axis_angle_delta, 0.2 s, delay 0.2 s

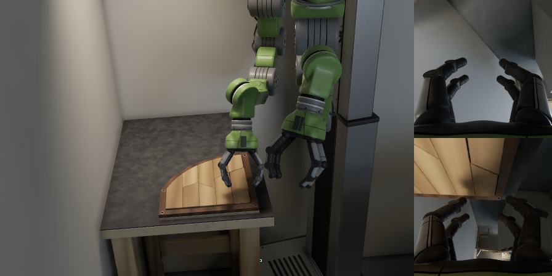R 317 247 84, 17 43 -89, -98 19 -10, 69, tips 18 -37 146, 18 48 147, -18 36 146, -18 -36 146. L 282 540 279, 39 34 -85, -66 75 0, 57, tips 19 36 147, 18 -37 147, -18 -36 146, -18 36 147. Base. Camera 636 1415 910, -17 -86 -49, -97 23 -6

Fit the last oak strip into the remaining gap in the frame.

right position: -0.1 0.0 5.2; rotation: 0.17 0.99 -0.01 5.2; gripper: 8.7; thumb: 0.0 -1.4 0.0; index: 0.0 0.3 0.0; middle: 0.0 1.5 0.0; ring: 0.0 -1.5 0.0
left position: 0.0 0.0 0.0; rotation: 0.99 0.12 -0.03 0.1; gripper: 5.7; thumb: 0.0 0.0 0.0; index: 0.0 0.0 0.0; middle: 0.0 0.0 0.0; ring: 0.0 0.0 0.0
base: 0.0 0.0 0.0
